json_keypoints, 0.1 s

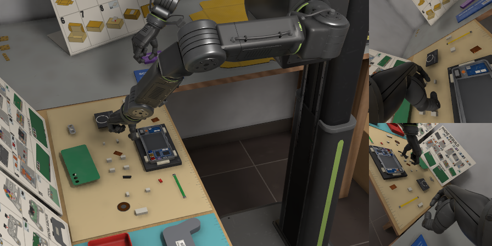R 389 -269 128, 0 0 -100, 93 36 0, 7, tips 15 25 91, 15 54 91, 6 36 62, -8 34 55, -18 33 50. L 518 -29 45, 0 -1 -100, -47 88 0, 16, tips 14 -19 91, 14 -59 92, 5 -36 62, -8 -34 55, -18 -32 50. Base. Camera 749 1248 1084, -24 -75 -61, -95 31 0
{"right": {"points": [389.4, -269.2, 247.7, 376.5, -273.8, 127.7, 401.9, -263.8, 127.7], "thumb": [14.8, 25.2, 90.7], "index": [14.9, 53.8, 91.5], "middle": [5.7, 36.4, 62.1], "ring": [-8.2, 33.5, 55.5], "little": [-18.2, 32.6, 49.7]}, "left": {"points": [518.7, -28.2, 165.0, 509.8, -12.9, 45.0, 526.5, -44.8, 45.1], "thumb": [13.7, -19.2, 90.5], "index": [14.2, -59.1, 91.6], "middle": [5.5, -36.5, 62.3], "ring": [-7.9, -33.7, 55.4], "little": [-18.3, -32.3, 49.8]}, "base": [0.0, 0.0, 0.000]}

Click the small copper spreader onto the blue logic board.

{"right": {"points": [389.5, -269.1, 247.7, 376.6, -273.6, 127.7, 401.9, -263.7, 127.7], "middle": [5.7, 36.4, 62.2], "ring": [-8.2, 33.4, 55.5], "little": [-17.9, 32.4, 49.0]}, "left": {"points": [530.8, -19.3, 163.3, 520.8, -5.0, 43.2, 541.7, -34.6, 43.4], "thumb": [13.7, -19.1, 90.5], "index": [13.3, -59.4, 91.5], "middle": [5.5, -35.8, 61.6], "ring": [-8.0, -33.6, 55.4], "little": [-18.1, -32.2, 49.2]}, "base": [0.0, 0.1, 0.000]}
